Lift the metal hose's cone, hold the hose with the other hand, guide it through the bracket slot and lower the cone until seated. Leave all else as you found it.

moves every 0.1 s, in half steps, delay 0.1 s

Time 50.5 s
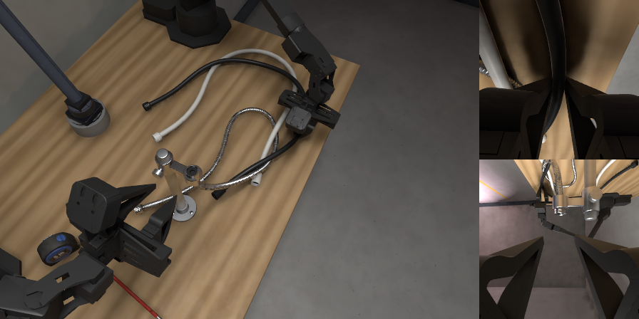C561 R473617301544532584411504546038 L541693375486597479586501450011

L535488499493492495500
hold
hold
L514482492495498496516
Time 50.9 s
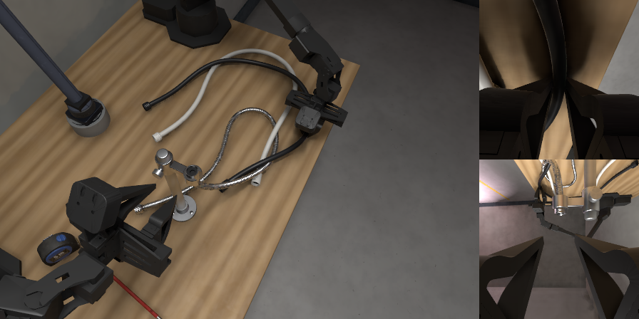C561 R473617301544532584411504546038 L545694376487597478588501453011

L507476492
L500444489
L492410486491494494500
L479384483486482492500
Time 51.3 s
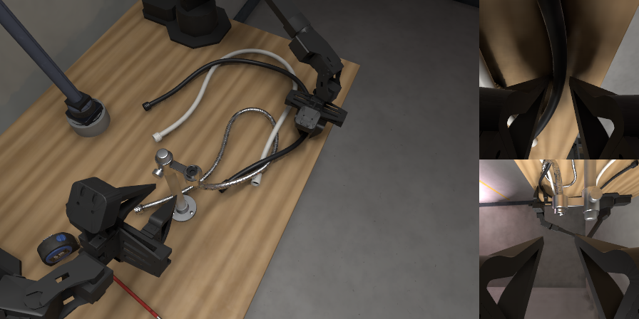C561 R473617301544532584411504546038 L544694376487597478588502453027

L460366476478468491500
L437380469475460492500
L420402462475458492500
L411420459477456493500
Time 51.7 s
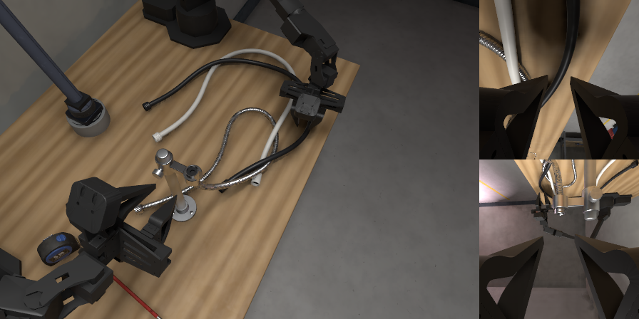C561 R473617301545532584411504546038 L540681375492596471594498467027

L405432456477456493500
L403444456474456494500
L404452454472456494500
L404458454472456494500
